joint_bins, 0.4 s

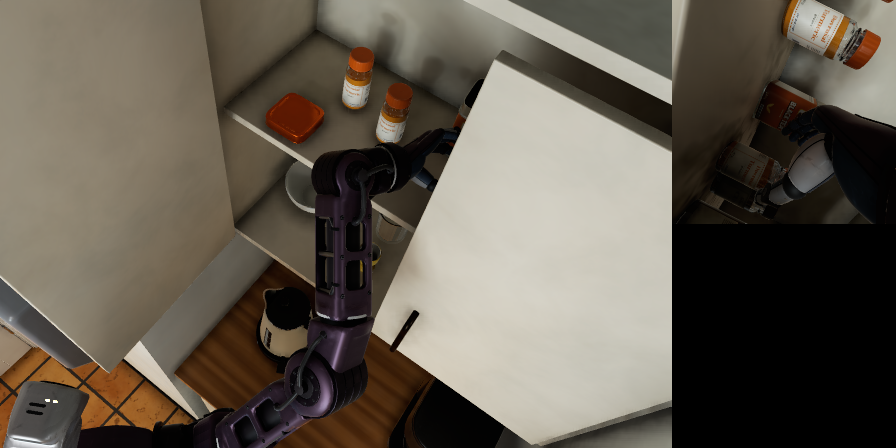R joints -2 142 21 58 70 -80 -27, 338 -573 1783, -34 -88 -33, 93 -37 2, 69, tips 12 -1 104, 18 80 105, 3 80 105, -11 80 102, -23 81 90. Torso joints 927. Camera -51 -267 2359, 49 -17 -86, -17 -98 9

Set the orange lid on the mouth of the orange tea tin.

134 128 149 142 143 130 171 232 128 126 128 128 130 128 128 130 128 128 130 128 128 129 127 128
